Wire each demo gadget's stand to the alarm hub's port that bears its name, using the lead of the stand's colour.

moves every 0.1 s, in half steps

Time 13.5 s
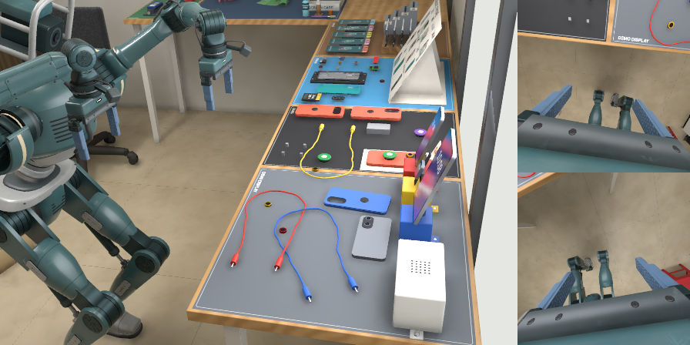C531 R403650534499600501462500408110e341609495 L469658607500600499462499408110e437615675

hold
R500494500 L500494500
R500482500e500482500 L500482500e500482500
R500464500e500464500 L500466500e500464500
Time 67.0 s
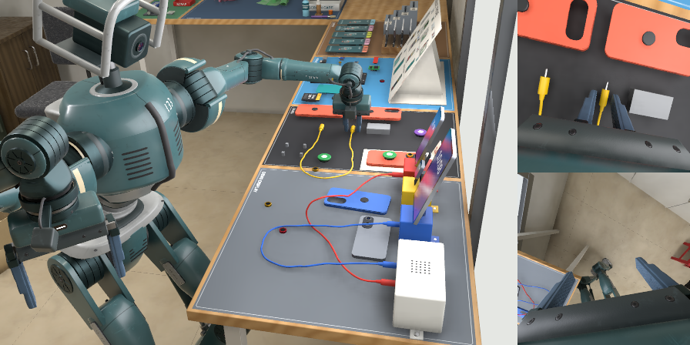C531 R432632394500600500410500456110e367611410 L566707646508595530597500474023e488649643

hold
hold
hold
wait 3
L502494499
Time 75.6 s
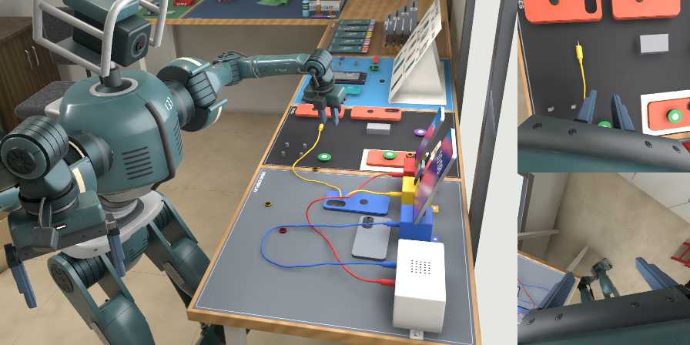C531 R432632394500600500410500456110e367611410 L546690629515595526587500450027e473651648

L481516608502458499500e458496510
L486518597502466499500e470508504
L493522580502476499500e480508501
L497520560500486500500e485504501
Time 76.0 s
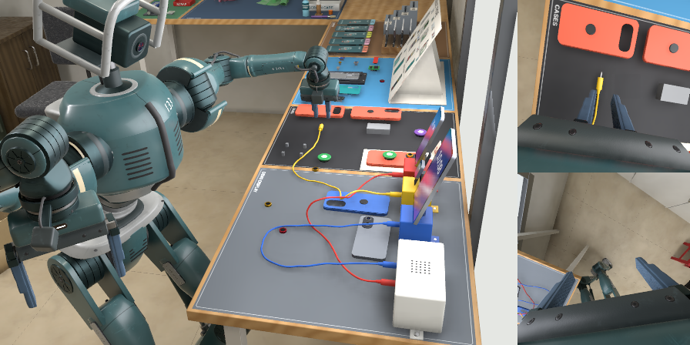C531 R432632395500600500410500456110e367611410 L543694649509595529596500471027e465652649

L498514537500492500500e496502500
L500508518
L500504509
hold
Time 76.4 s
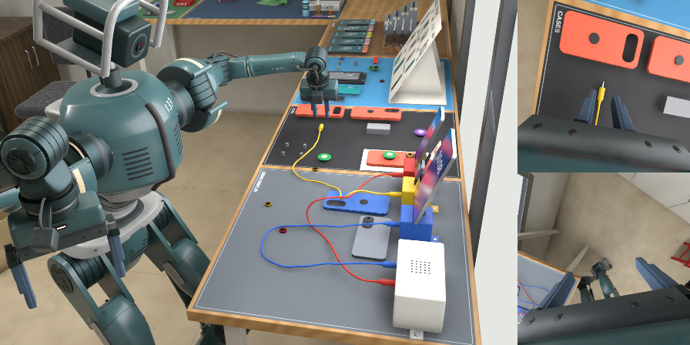C531 R432632394500600500410500456110e367611410 L543696653508595530597500474027e464652649

hold
hold
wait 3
L500514500500498500500
L497528499
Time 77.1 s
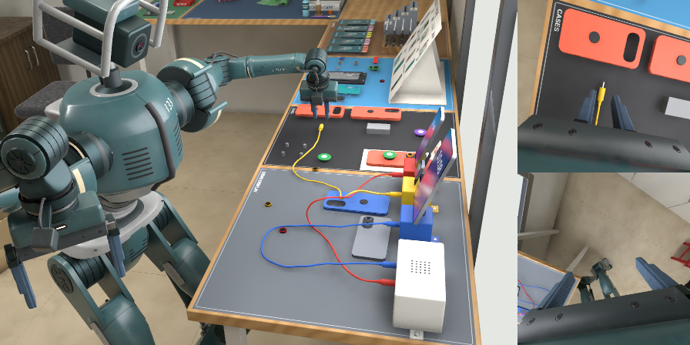C531 R432632394500600500410500456110e367611410 L543698653508595530597500475027e464652649

L497540499500498500500
L497546499500496500500e499508498
L498536501e499510498
L500520500
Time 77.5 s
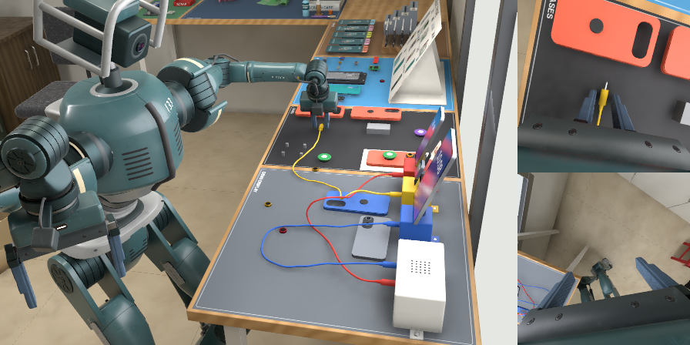C531 R432632394500600500410500456110e367611410 L542706653507595530597500476027e464653649

L500510500
L500506500
hold
L500502500500500500472
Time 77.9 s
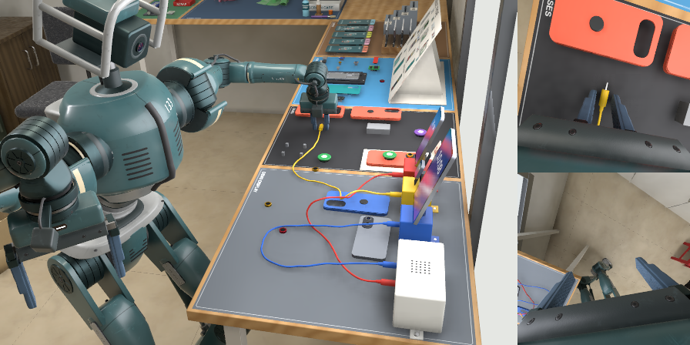C531 R432632394500600500410500456110e367611410 L542707653507595530597500476027e464653649

hold
hold
hold
hold
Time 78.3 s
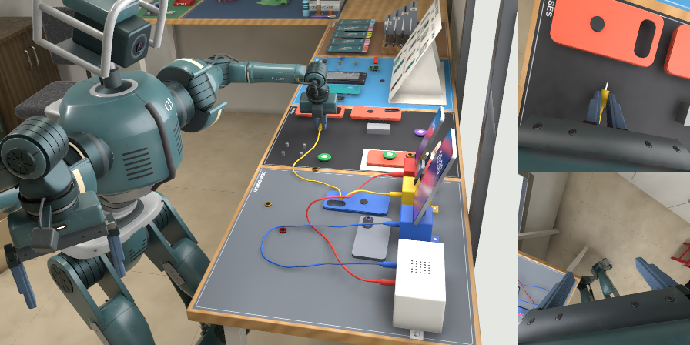C531 R432632394500600500410500456110e367611410 L542707653507595530597500477012e464653649

hold
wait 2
L501492497500502500500
L499478494498504501500
L493456486498508501500
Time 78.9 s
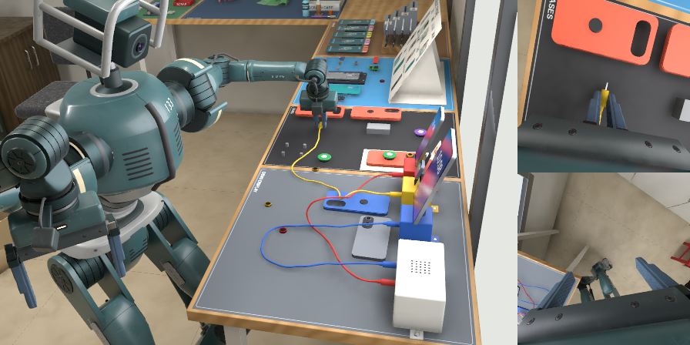C531 R432632394500600500410500456110e367611410 L542704652508595529597500474011e464652649

L485436474496514502500e489498501
L478420457493522504500e486494503
L473410446491528504500e484462508
L469408439491532504500e485434510
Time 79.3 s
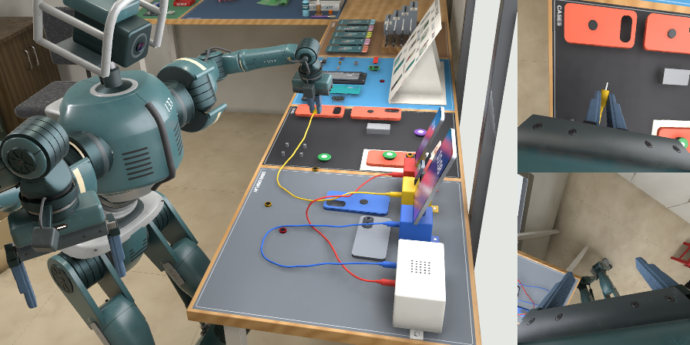C531 R432632395500600500410500456110e367611410 L537685642511597523590500457011e461649650

L473408433492536506500e493426508
Re502502499 L489418425492540506500e513430503
L504430415491542509500e532436497
L520442407491546509500e555438490
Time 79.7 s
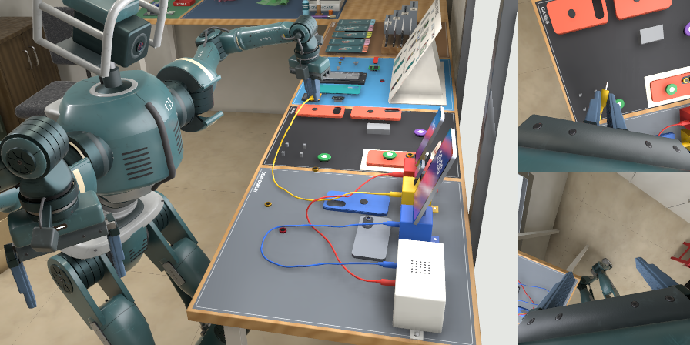C531 R432632394500600500410500456110e367611410 L536668624512598513573500431011e463633651

L535452400493552508500e575458485
L541458394495554507500e591474476
L541460394495552507500e601496469
L534464393498552505500
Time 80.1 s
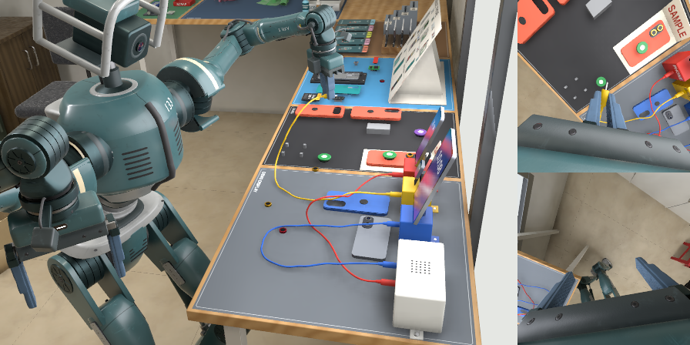C531 R432632394500600500410500456110e367611410 L545658601509599504539500408011e483627646

L526468391500552500500
L515474387500550496500
L504478384500550491500
Re498500501 L501480381499552489500e579518434
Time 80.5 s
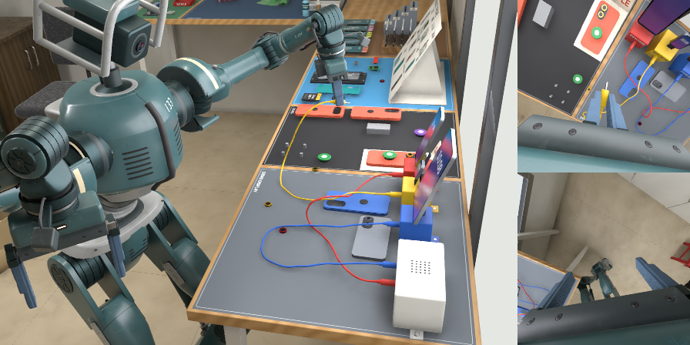C531 R432632394500600500410500456110e367611410 L547653578513599501505500400011e505635634

L501480381498550487500e568502430
L499478382498550487500e562496428
L499482382496552488500e553488428
L501482381495550489500e545480433
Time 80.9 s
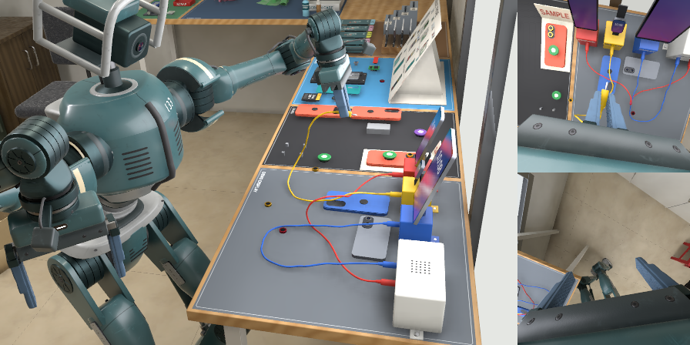C531 R432632394500600500410500456110e367611410 L548648548522597491461500408011e520634618

L498480380493550490500e538474434
L498480380493552490500e533472432
L499482382491550491500e529480429
L495488384491538491500e527488424
